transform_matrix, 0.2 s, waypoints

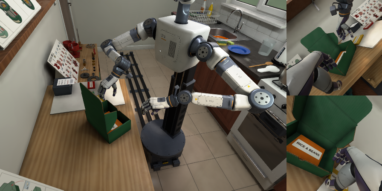R 511 -95 974, 8 -1 -100, 100 -1 8, 57, tips 15 11 124, 21 83 125, 4 83 125, -13 84 122, -28 86 109. L 409 161 985, 30 -28 -91, -66 63 -41, 42, tips 15 -18 124, 21 -75 125, 4 -76 125, -13 -76 122, -28 -77 110. Base. Camera 886 635 1654, -52 -57 -64, -77 64 5
right matrix: 0.014 0.996 0.084 0.511 1.000 -0.014 -0.005 -0.095 -0.004 0.084 -0.996 0.974; gripper: 0.057; thumb: 0.015 0.011 0.124; index: 0.021 0.083 0.125; middle: 0.004 0.083 0.125; ring: -0.013 0.084 0.122; little: -0.028 0.086 0.109
left matrix: -0.687 -0.663 0.297 0.409 -0.726 0.629 -0.278 0.161 -0.003 -0.407 -0.914 0.985; gripper: 0.042; thumb: 0.015 -0.018 0.124; index: 0.021 -0.075 0.125; middle: 0.004 -0.076 0.125; ring: -0.013 -0.076 0.122; little: -0.028 -0.077 0.110
base: 0.000 0.000 0.000

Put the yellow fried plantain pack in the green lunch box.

right matrix: 0.014 0.996 0.084 0.511 1.000 -0.014 -0.002 -0.100 0.000 0.084 -0.996 0.973; gripper: 0.066; thumb: 0.015 0.003 0.124; index: 0.021 0.091 0.125; middle: 0.004 0.091 0.125; ring: -0.013 0.091 0.122; little: -0.028 0.090 0.109
left matrix: -0.687 -0.663 0.297 0.408 -0.726 0.629 -0.277 0.161 -0.004 -0.406 -0.914 0.986; thumb: 0.015 -0.019 0.125; ring: -0.013 -0.075 0.122; little: -0.027 -0.078 0.110
